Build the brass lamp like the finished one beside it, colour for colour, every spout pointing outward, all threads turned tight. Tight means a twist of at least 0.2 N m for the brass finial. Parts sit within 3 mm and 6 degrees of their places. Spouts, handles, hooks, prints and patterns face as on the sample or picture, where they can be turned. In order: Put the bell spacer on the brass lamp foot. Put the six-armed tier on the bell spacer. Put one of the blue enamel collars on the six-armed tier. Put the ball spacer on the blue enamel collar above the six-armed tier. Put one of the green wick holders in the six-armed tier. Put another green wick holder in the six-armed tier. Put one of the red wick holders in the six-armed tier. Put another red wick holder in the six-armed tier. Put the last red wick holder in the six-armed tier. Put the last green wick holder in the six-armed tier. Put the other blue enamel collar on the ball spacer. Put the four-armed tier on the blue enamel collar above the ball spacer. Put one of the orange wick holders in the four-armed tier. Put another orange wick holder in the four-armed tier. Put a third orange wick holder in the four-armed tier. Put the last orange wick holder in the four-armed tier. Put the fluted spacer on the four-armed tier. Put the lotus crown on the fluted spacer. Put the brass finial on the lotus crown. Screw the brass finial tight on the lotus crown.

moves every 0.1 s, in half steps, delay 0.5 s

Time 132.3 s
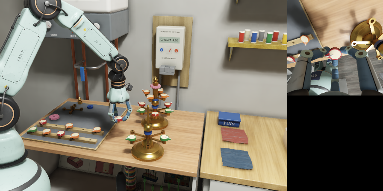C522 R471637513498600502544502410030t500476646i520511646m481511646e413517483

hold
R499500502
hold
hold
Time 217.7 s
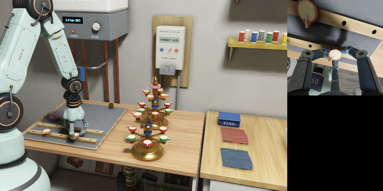C522 R418662520495600503586506449030t500478646i520511646m480512646e401518494

R580418476500468500500
R596420471498460499500
R605424470499452497500
R608428469499446497500
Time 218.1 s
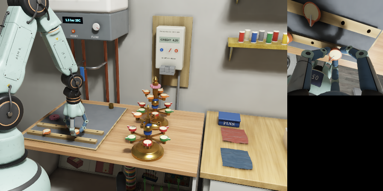C522 R419655520495600503588506452030t500478646i520512646m480512646e399516490

R610428467499440497500
R608430469497436497500
R608430469496432499500
R608432469498432499500
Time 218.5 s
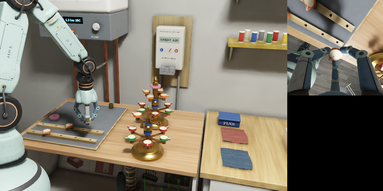C522 R437637515495600503597506476030t500478646i520512646m480512646e395510478

R610430467498432499500
R608430469498432499500
R607430470498438499500
R609434469498444499500
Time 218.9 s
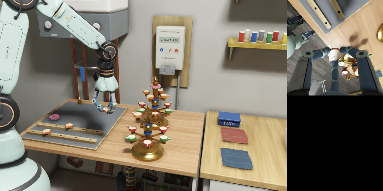C522 R460621508496600501597504522030t500478646i520512646m480512646e399509474

R612450468498450499500
R608478469498458499500
R582522475500466500500
R551558486500474500500
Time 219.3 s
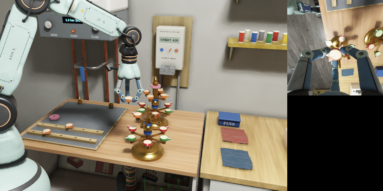C522 R483606501496600498575504567030t500478646i520512646m480512646e408512474

R525564496498482499500
R509552499499486497500
R500530500
hold
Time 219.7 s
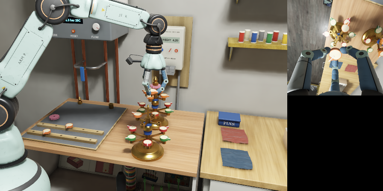C522 R506597494496600496547505588030t500478646i520512646m480512646e424520474

R499502502500500500500
hold
R500500500
hold
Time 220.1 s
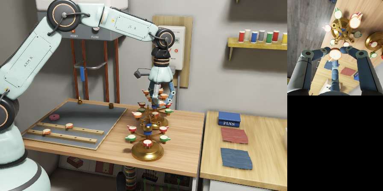C522 R511610493497600496535505594030t500478646i520512646m480512646e432525475

hold
Ri486491493m516492492
hold
hold
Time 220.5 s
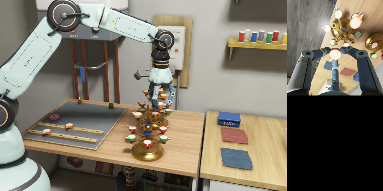C522 R511610493497600496535505594030t500478646i520512646m480512646e432526475

R502526501500498500500
R502554501500496500500
R502564501500496500500
R502558501
R500542500
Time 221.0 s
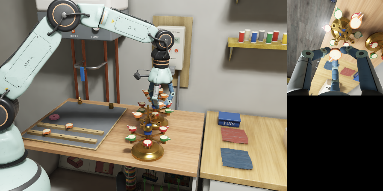C522 R511610493497600496535505594030t500478646i520511646m480512646e432525475

R498528499
R500518500
R500514500
R500508500
